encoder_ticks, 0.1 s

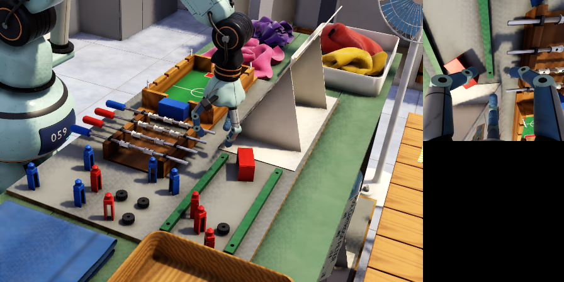R joints -3 29 94 0 50 -143, 495 32 104, -5 0 -100, -83 55 5, 64, tips 0 -40 147, 35 20 147, -35 20 147. Torso joints 230. Base. Camera 885 -962 726, -32 79 -52, 91 41 6
2010,2378,3117,2045,2622,421,64,0,-40,147,35,20,147,-35,20,147,230,0,0,2048

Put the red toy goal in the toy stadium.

2038,2458,2959,2035,2699,410,65,0,-40,147,35,20,147,-35,20,147,230,0,0,2048
